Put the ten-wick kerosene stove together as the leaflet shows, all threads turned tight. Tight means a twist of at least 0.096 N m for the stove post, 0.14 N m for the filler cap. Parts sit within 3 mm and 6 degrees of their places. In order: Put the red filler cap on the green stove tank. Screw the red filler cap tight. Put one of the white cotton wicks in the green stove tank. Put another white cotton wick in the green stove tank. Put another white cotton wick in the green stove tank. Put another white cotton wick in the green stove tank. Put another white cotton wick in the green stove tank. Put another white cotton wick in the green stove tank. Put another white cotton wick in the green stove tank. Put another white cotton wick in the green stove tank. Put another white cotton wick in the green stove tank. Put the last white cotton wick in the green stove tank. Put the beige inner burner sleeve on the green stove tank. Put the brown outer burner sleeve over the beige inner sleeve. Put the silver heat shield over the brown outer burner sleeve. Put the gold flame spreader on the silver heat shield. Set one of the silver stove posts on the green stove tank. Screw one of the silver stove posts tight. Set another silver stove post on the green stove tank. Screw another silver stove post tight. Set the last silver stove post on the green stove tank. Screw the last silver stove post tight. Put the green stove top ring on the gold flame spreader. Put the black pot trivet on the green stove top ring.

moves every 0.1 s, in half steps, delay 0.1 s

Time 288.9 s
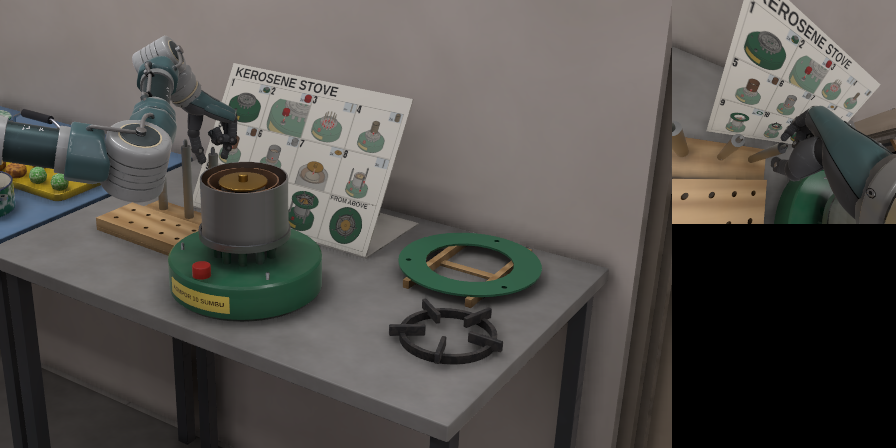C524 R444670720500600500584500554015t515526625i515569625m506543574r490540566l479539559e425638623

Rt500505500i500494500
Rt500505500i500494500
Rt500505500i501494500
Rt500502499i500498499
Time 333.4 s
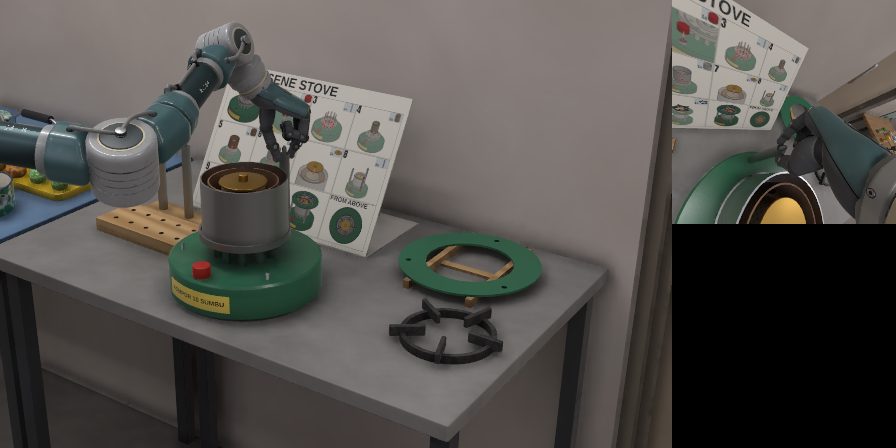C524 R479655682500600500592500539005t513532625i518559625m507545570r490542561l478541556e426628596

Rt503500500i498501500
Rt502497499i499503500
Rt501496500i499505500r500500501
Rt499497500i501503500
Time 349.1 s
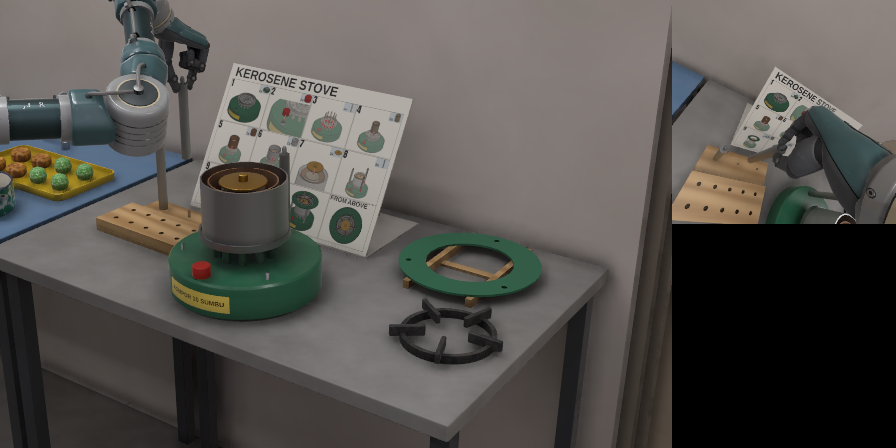C524 R430633731500600500573500568006t515531624i516559625m507545562r490541557l478541551e424622639

R507410480
R516430459500498498500
R527454433500496498500
R535476415500496500500
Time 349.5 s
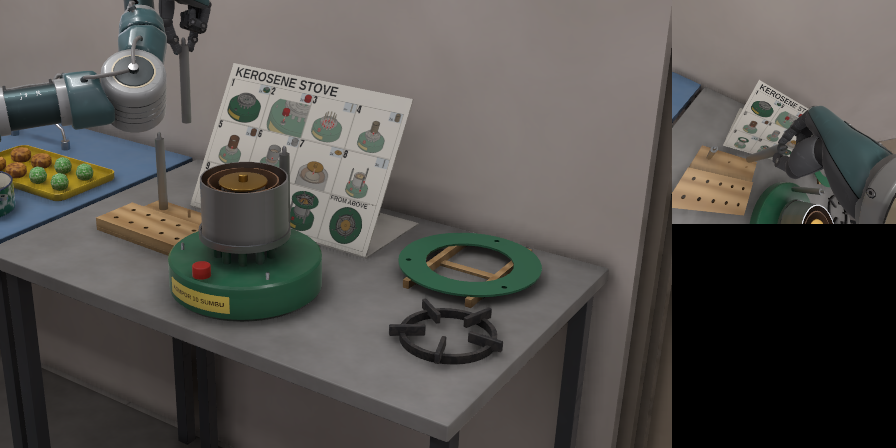C524 R434618722501600500572500569006t515531624i516559625m507545562r490542556l478541551e425615635

R540488405500496500500
R540492403500494500500
R540492403498494500500e510500410
R540492403498496500500
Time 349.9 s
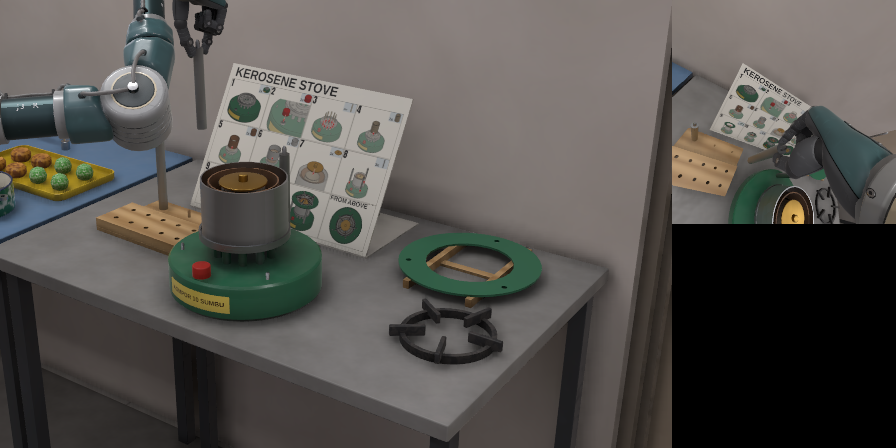C524 R444615702500600500569500572006t515531624i516559625m507545562r490542556l478541551e428617617

R538492403500496500500
R540492403500494500500
R540490403498494500500
R540490403498496500500
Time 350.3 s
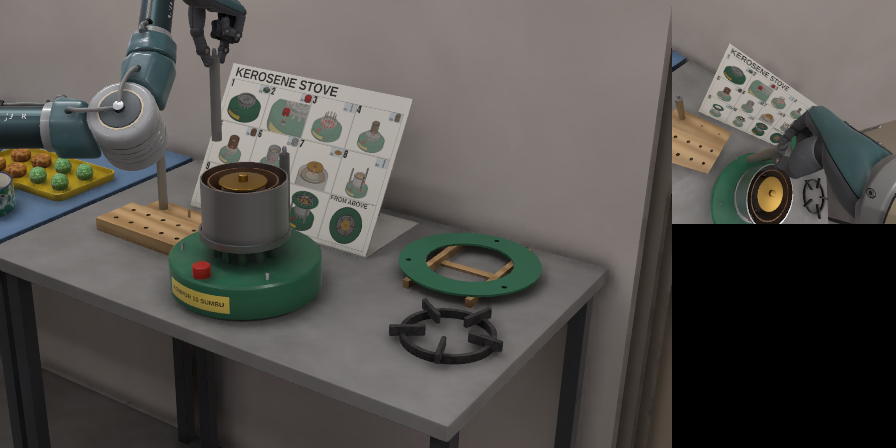C524 R453613681501600500567500575006t515531624i516559625m507545562r490542556l478541551e427617599

R540492403500496500500
R540492403500494500500
R540490403e479494431
R540490405498496500500
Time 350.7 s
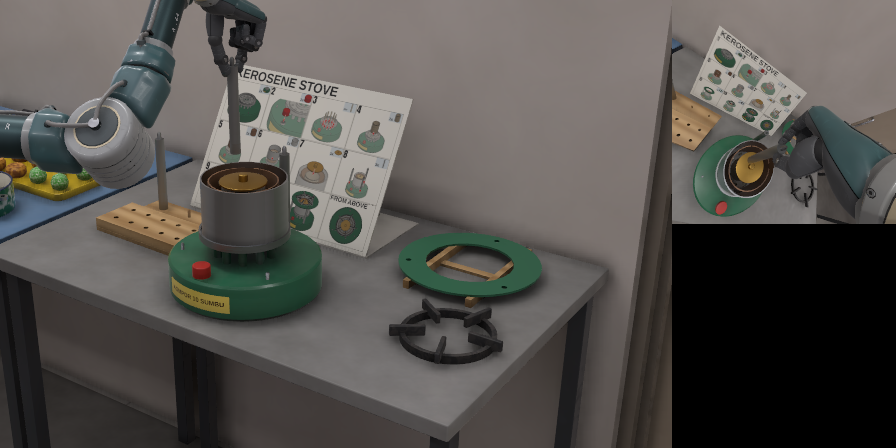C524 R462612660500600500564500577006t515531624i516559625m507545562r490542556l478541551e423617583

R540494405500494500500
R538500407500494500500
R533512421
R522530443498498500500
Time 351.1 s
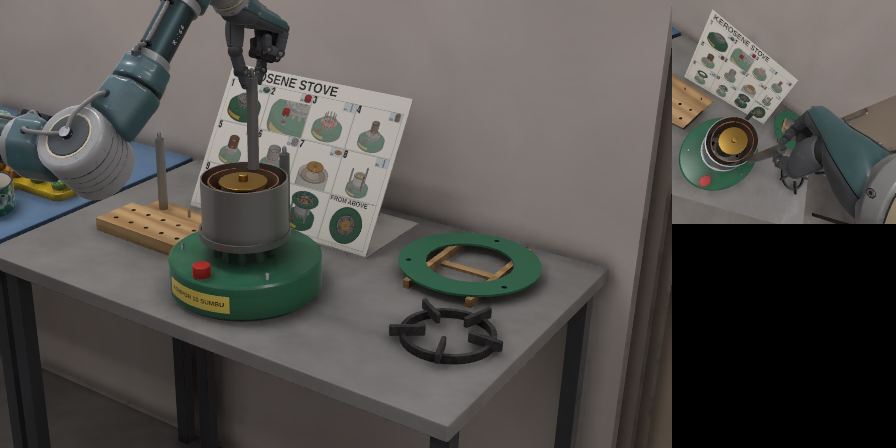C524 R471612641500600500561500579006t515531624i516559625m507545562r490542556l478541551e418616572

R513542464
R505546482500498500500
R498546494
R496546500
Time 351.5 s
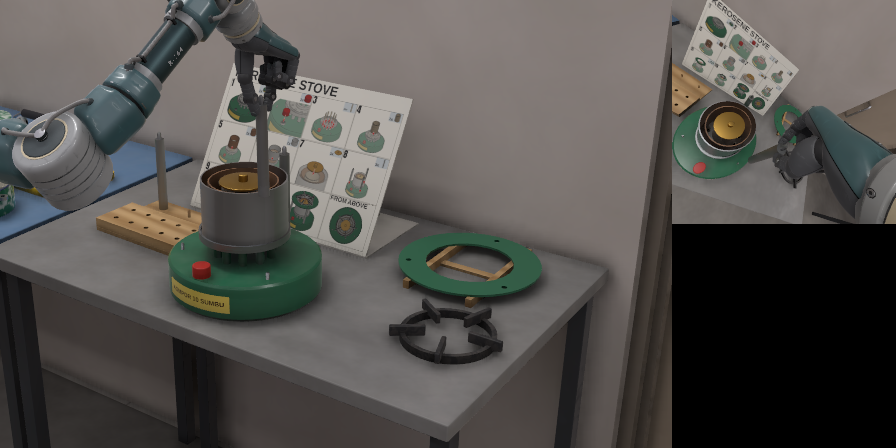C524 R473621635500600499560500580006t515531624i516559625m507545562r490542556l478541551e413616563

R498544502
R498544500
R496544500
R496544500
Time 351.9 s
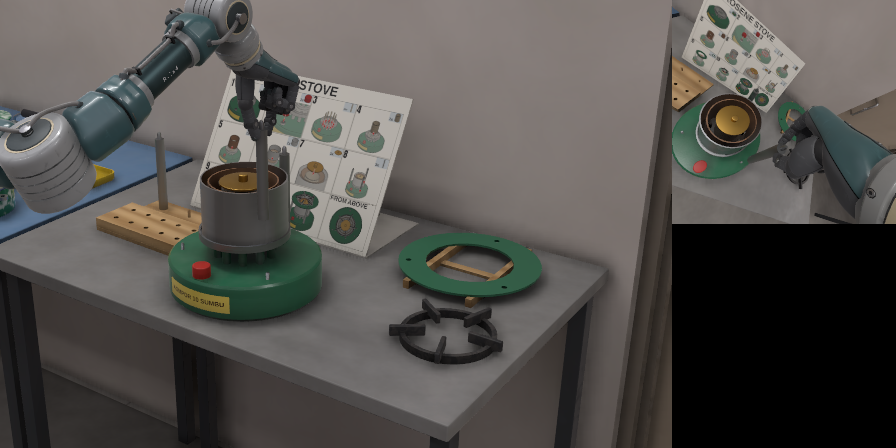C524 R473631635500600499560500580006t515531624i516559625m507545562r490542556l478541551e409614559

R498546502
R498546502
R498540500
R496532500
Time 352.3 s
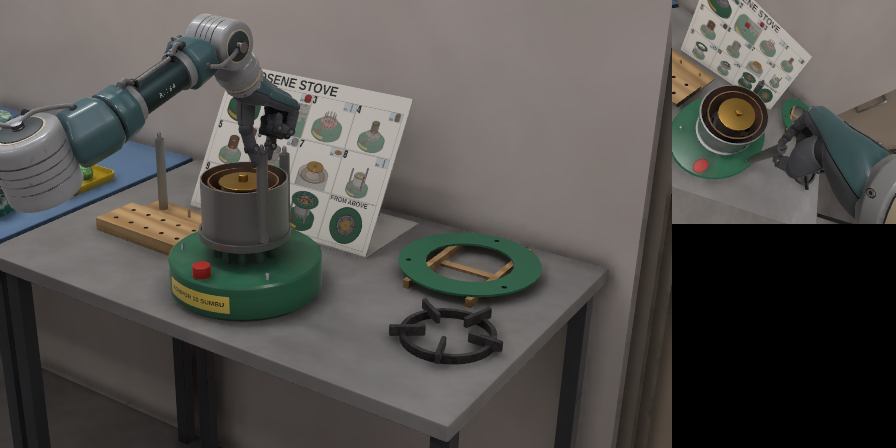C524 R473640635500600499560500580006t515531624i516559625m507545562r490542556l478541551e407613556

R496522500
hold
R498502500
hold
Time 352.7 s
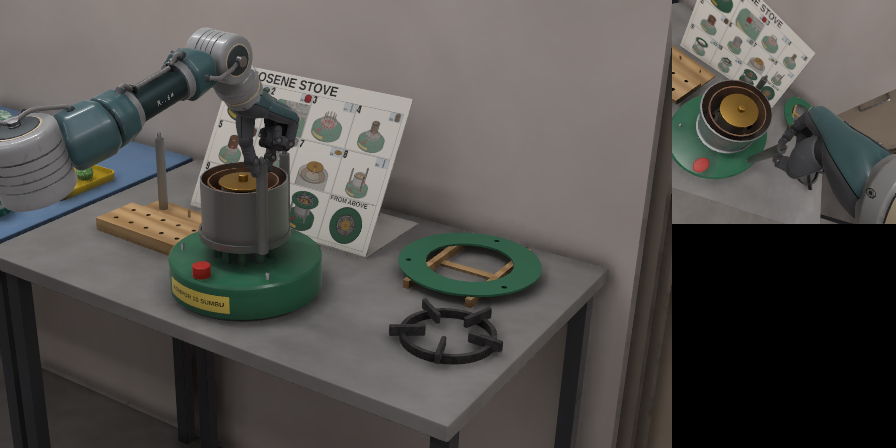C524 R473643635501600500560500580006t515531624i516559625m507545562r490542556l478541551e406612555

hold
hold
hold
hold
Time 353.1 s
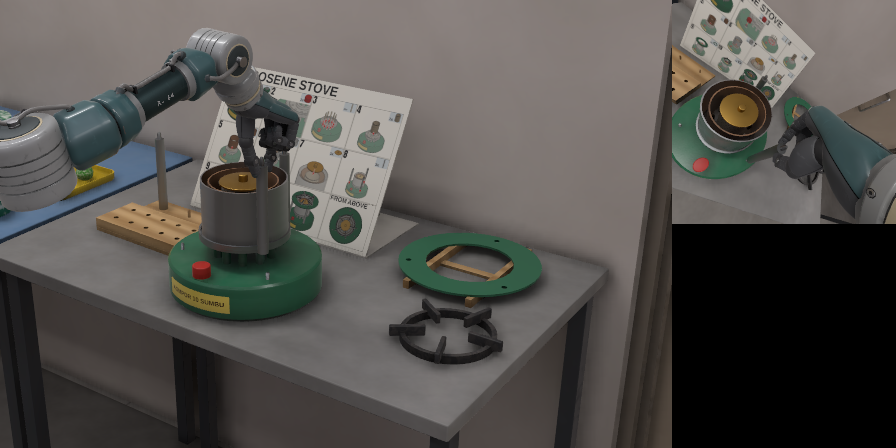C524 R473643635500600500560500580006t515531624i516559625m507545562r490542556l478541551e406612555

R500506502
R502514502
R504520502
R504520502
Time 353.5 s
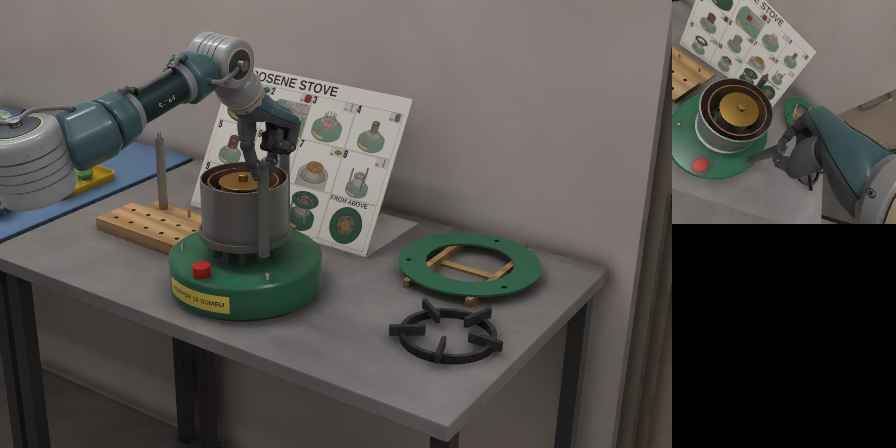C524 R474646636500600500560500580006t515531624i516559625m507545562r490542556l478541551e406613555

R502520502
R502520500
R500518500
R498516500
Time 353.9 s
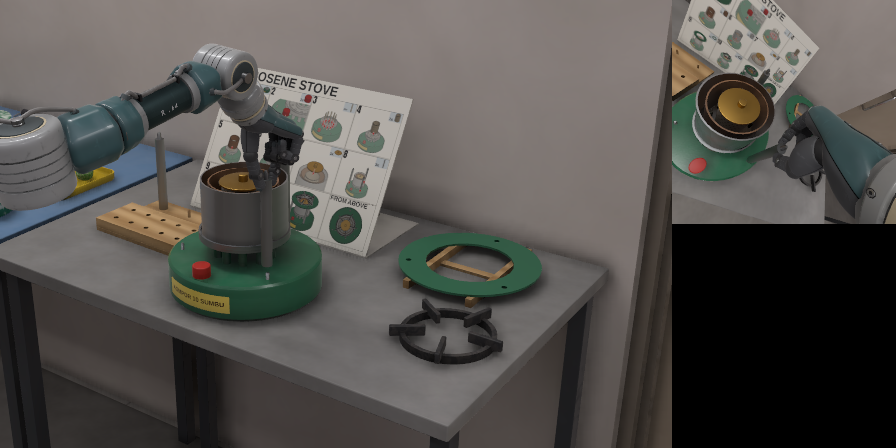C524 R475650636500600499560500580006t515531624i516559625m507545562r490542556l478541551e406612555

hold
R498504500
hold
hold
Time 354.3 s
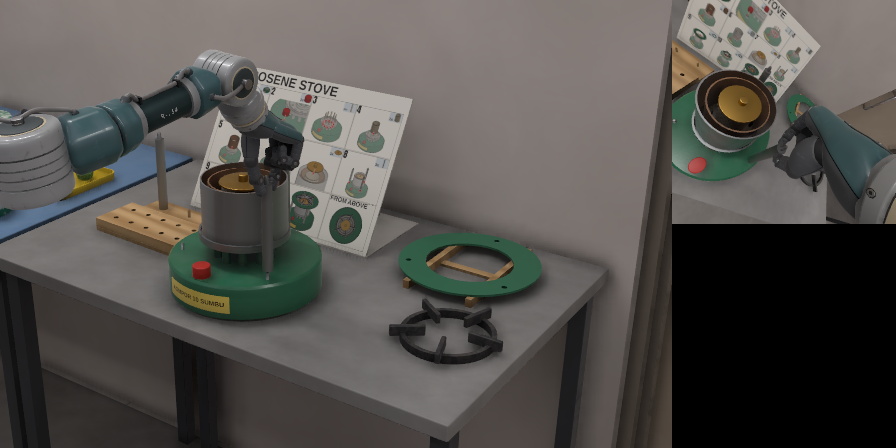C524 R475651636501600499560500580006t515531624i516559625m507545562r490542556l478541551e406612555

hold
hold
R496504502
R496506502
R498506502
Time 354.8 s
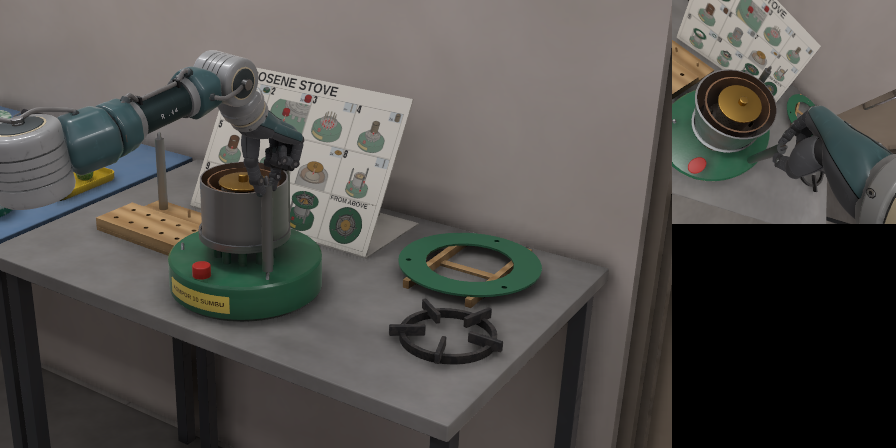C524 R475652636500600499560500580006t515531624i516559625m507545562r490542556l478541551e406612555

R498504502
R498506500
R498506500
R496508500
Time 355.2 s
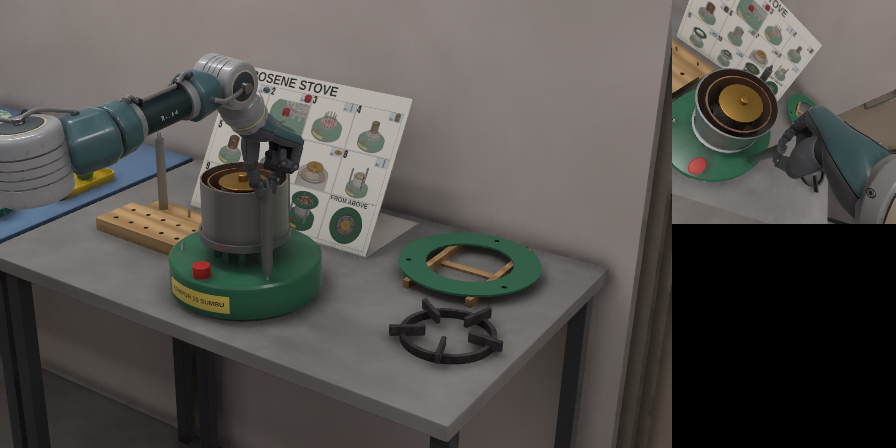C524 R475653636501600499560500580006t515531624i516559625m507545562r490542556l478541551e406612555

R496508500
R498510500
R498510500
R498510500
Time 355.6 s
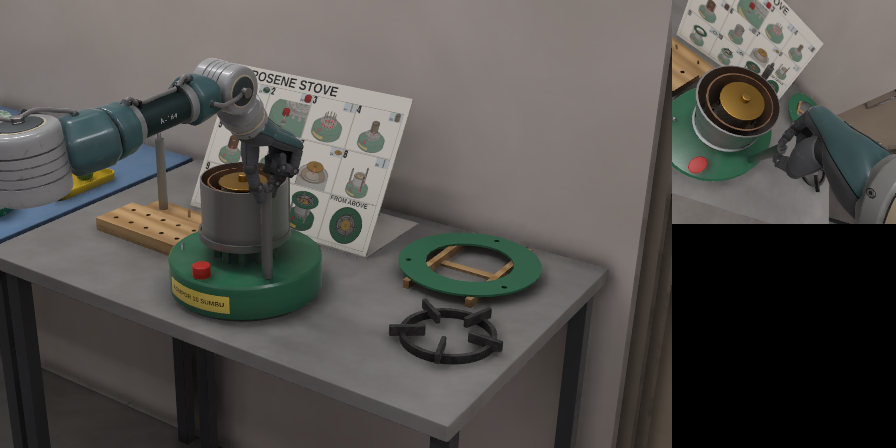C524 R475655636501600499561500580006t515531624i516558625m507545562r490542556l478541551e406612555

R498500502t502512497i501490497r500501499
hold
R498500502
hold
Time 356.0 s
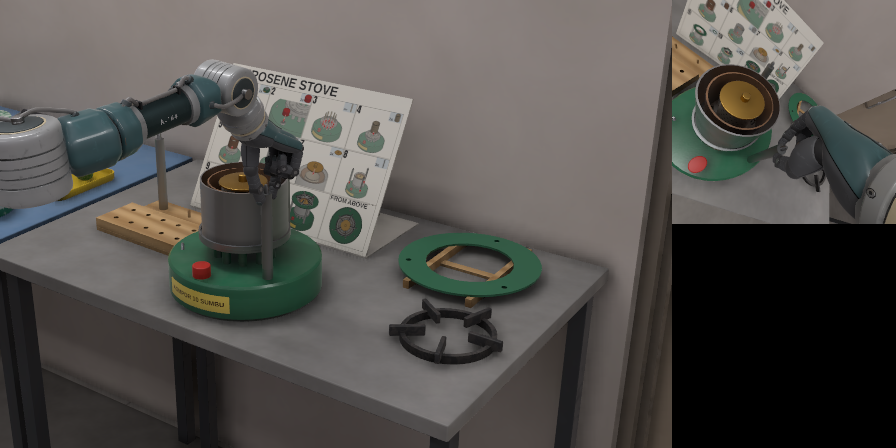C524 R475655636501600499560500580007t515531624i516559625m507545562r490543556l478541551e406612555

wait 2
Rt501507498i501493498m500500501r500500501l500500501
Rt500496500i500504500m500500502r500499502
Rt499495500i501505500m500500503r500499502l500499502
Rt495497500i505503500r500499502l501499502
Rt490502500i510499500m500499502r500500502l501499502
Rt488506500i511495500m500499502
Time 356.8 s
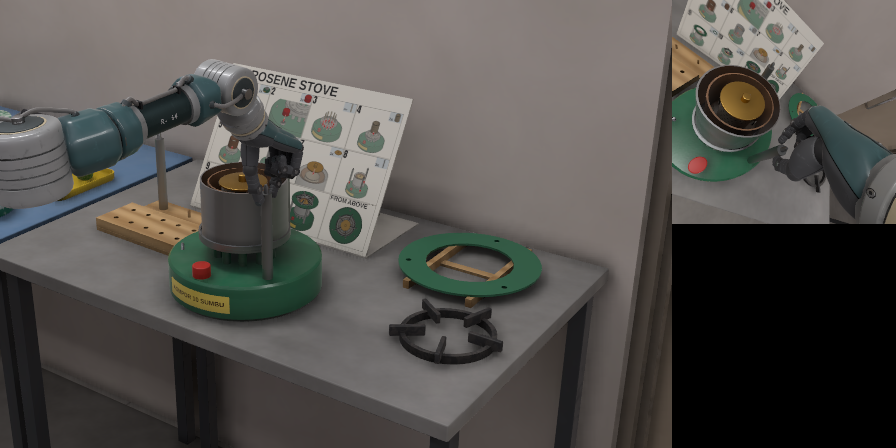C524 R475655636501600499560500580012t510527624i521562626m507545565r490541559l479540554e406612555

Rt492507500i508493500r500500501l500500501
Rt499508500i501492499r500500501l500500501
Rt506511499i495489497m500500501r500500501
Rt510512498i493487496r500500501l501500501
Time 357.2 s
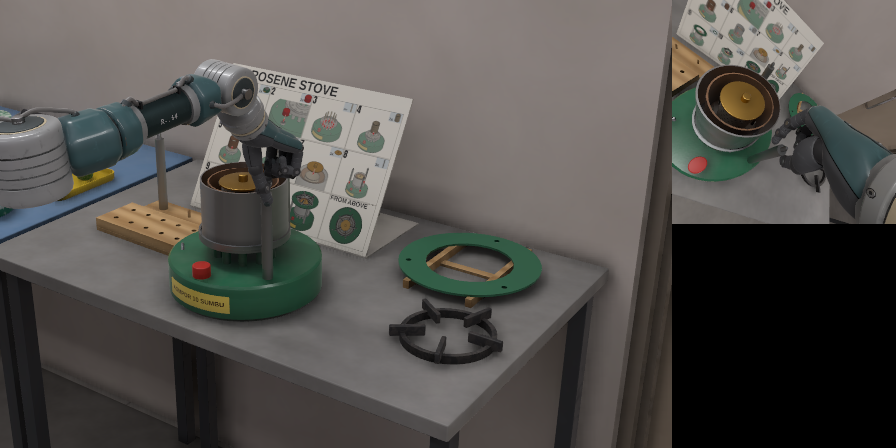C524 R475655636501600499560500580000t503535624i527553625m507544567r490542560l478540555e406612555

Rt511508499i495492497
Rt511507499m500500501
Rt511508498l500500501
Rt511510497i496491496r500500501
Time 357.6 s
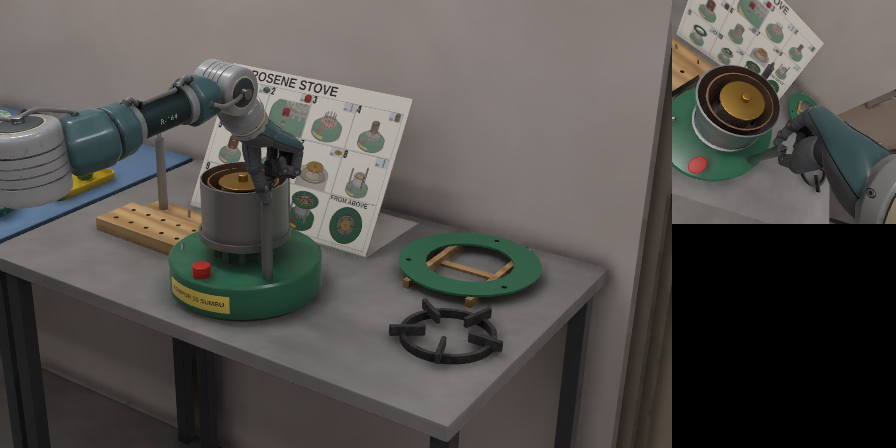C524 R475655636501600500560500580001t506534625i524554626m507544568r490541561l479540556e406612555

Rt511510497
Rt511511496i495490495
Rt511513496
Ri497489495
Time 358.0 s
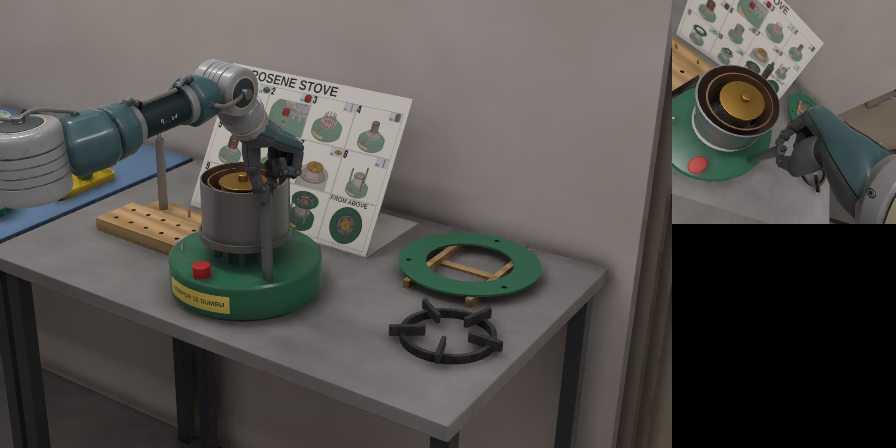C524 R475655636501600500560500580005t511531624i518557625m507544568r490542562l479540556e406612555

Rt509515496
Rt504500499i498502500
Rt503497499i499505500
Rt502496499i499505500
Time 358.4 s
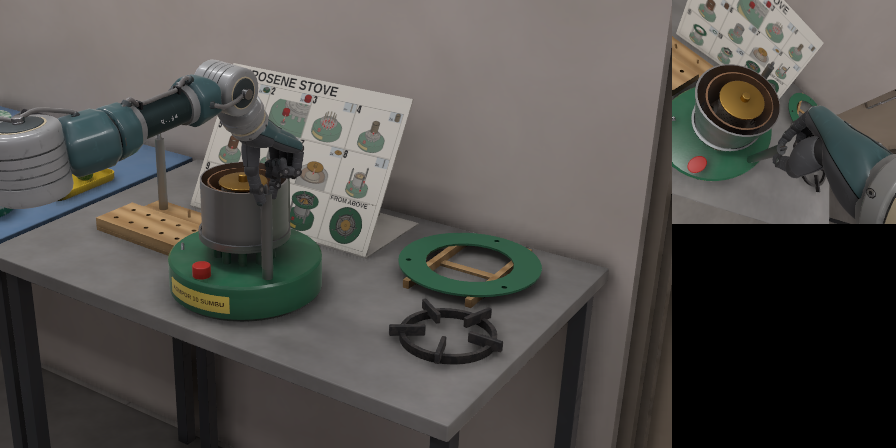C524 R475655636501600499560500580009t515529624i516560625m507544568r490542562l479540556e406612555

Rt498497500i502503500
Rt491500500i508500500
Rt487504500i512496500m500500501
Rt488507500i511494500
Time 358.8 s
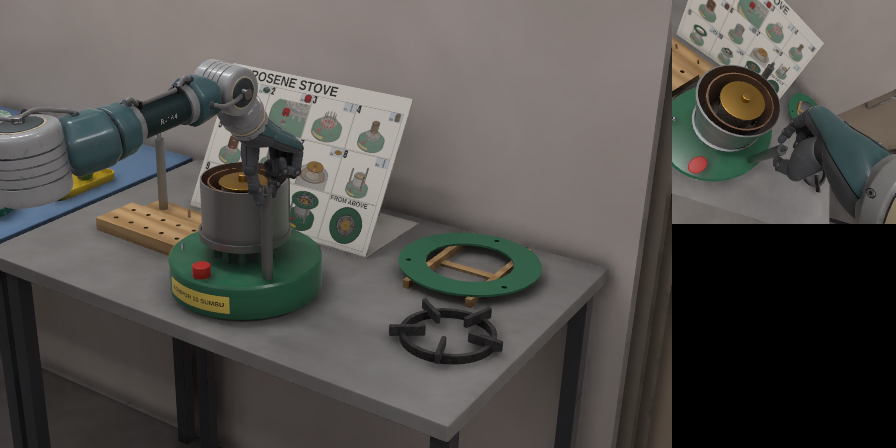C524 R475655636501600499560500580010t507528624i523562626m507544569r490542562l479540556e406612555

Rt495508500i505493500
Rt504510499i498490498
Rt510512498i494487496
Rt512508499i494490497
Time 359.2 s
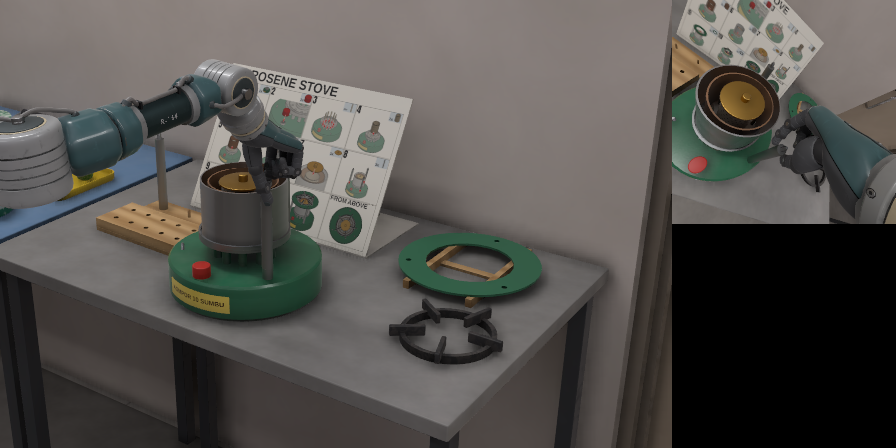C524 R475655636501600499560500580000t504536624i527553625m507544569r490542562l479540556e406612555

hold
hold
Rt511509498i495491496
Rt512510497i495491495
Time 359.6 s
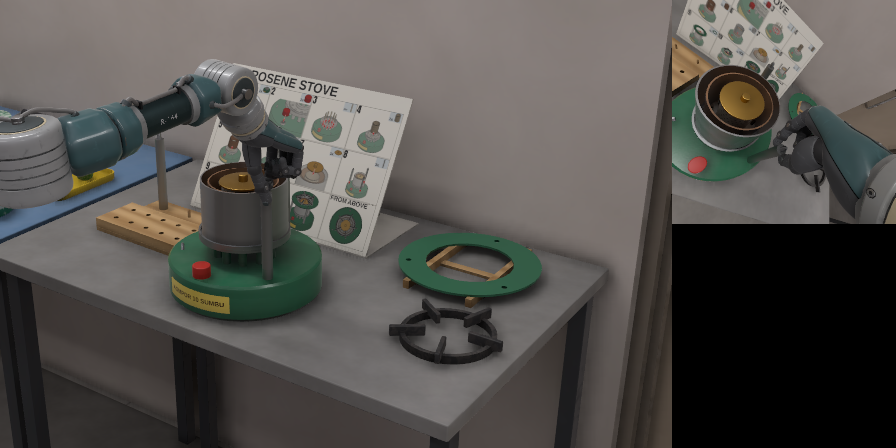C524 R475655636501600500560500580000t506534624i524554626m507544569r490542562l479540556e406612555

Rt512511496i495491495
Rt512512496i496490495
hold
Rt509514496
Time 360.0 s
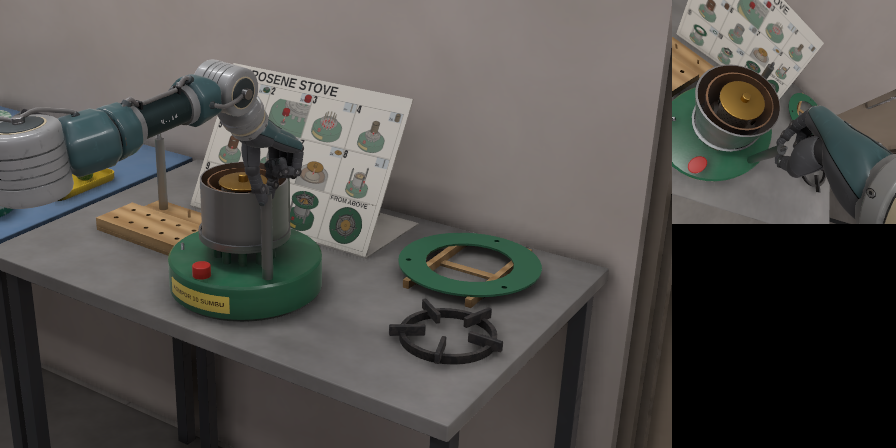C524 R475655636501600499560500580005t512531624i517558625m507544569r490542562l479540556e406612555

Rt504500499i499501500
Rt503498499i499503500
Rt503496500i499505500
Rt500497500i500504500
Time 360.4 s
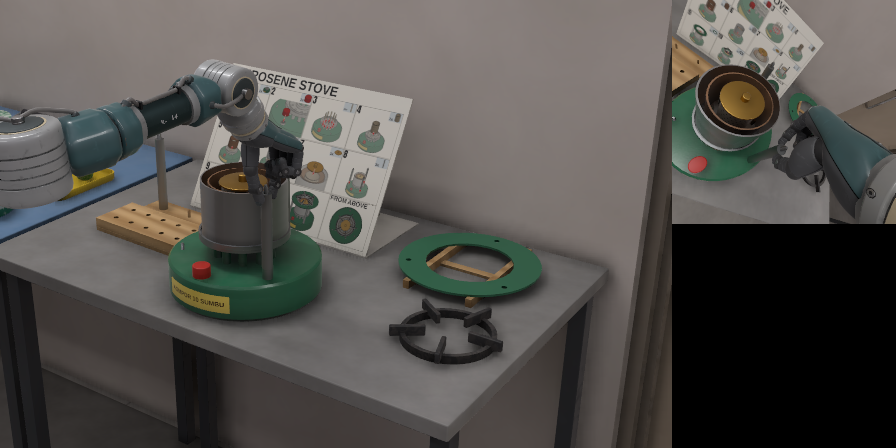C524 R475655636501600499560500580010t516528624i516561626m507544569r490542562l479540556e406612555

Rt494499500i505502500
Rt488503500i510498500
Rt487506500i512494500
Rt492507500i508493500
